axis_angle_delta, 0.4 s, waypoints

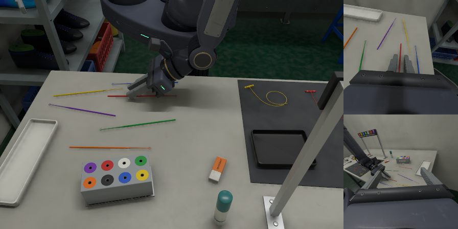R 435 -20 218, 35 92 -18, 93 -37 -8, 110. L 393 223 21, 54 -62 -56, -76 -65 0, 18. Camera 759 691 547, -51 -45 -73, -65 76 -1

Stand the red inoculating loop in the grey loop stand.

right position: 0.0 0.0 0.0; rotation: 0.57 -0.80 0.20 0.1
left position: 0.0 -0.1 -0.8; rotation: -0.46 -0.40 0.79 0.6; gripper: 1.2
